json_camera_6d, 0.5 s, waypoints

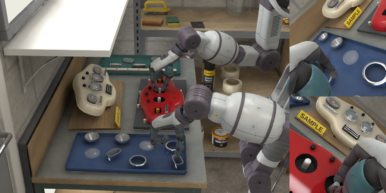R 68 -41 1879, -3 88 48, -99 3 -12, 0, tips 22 44 153, 24 73 155, 9 55 79. L 74 178 1467, 1 88 48, 88 22 -43, 41, tips 22 -16 153, 21 -100 155, 8 -54 93. Base. Camera 925, -1 -88 -48
{"right": {"position": [0.068, -0.041, 1.879], "rotation": [0.116, 0.481, -0.869, -0.993, 0.029, -0.117], "gripper": 0.000, "thumb": [0.022, 0.044, 0.153], "index": [0.024, 0.073, 0.155], "middle": [0.009, 0.055, 0.079]}, "left": {"position": [0.074, 0.178, 1.467], "rotation": [0.481, -0.423, 0.768, 0.877, 0.218, -0.429], "gripper": 0.041, "thumb": [0.022, -0.016, 0.153], "index": [0.021, -0.100, 0.155], "middle": [0.008, -0.054, 0.093]}, "base": [0.000, 0.000, 0.000]}

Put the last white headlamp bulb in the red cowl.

{"right": {"position": [0.067, -0.043, 1.878], "rotation": [0.116, 0.481, -0.869, -0.993, 0.028, -0.117], "gripper": 0.001, "thumb": [0.022, 0.043, 0.153], "index": [0.024, 0.074, 0.155], "middle": [0.009, 0.055, 0.079]}, "left": {"position": [0.074, 0.177, 1.467], "rotation": [0.481, -0.423, 0.768, 0.877, 0.218, -0.429], "gripper": 0.042, "thumb": [0.022, -0.015, 0.153], "index": [0.021, -0.100, 0.155], "middle": [0.008, -0.054, 0.094]}, "base": [0.000, 0.000, 0.000]}
